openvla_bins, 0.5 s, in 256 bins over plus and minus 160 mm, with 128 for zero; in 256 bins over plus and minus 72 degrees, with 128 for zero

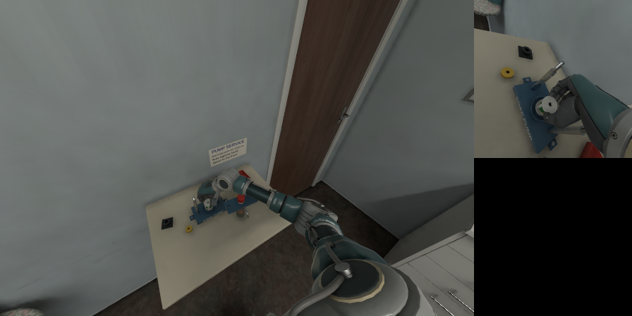R -139 210 759, -2 74 67, -94 -25 24, 33, tips 15 21 124, 22 70 125, 4 68 125, -13 63 122, -28 64 109. Base. Camera 1620, 0 -76 -66

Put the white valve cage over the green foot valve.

129 131 131 128 128 128 48 128 128 128 128 128 128 128 128 128 128 128 128 128 128 128 128 128 128
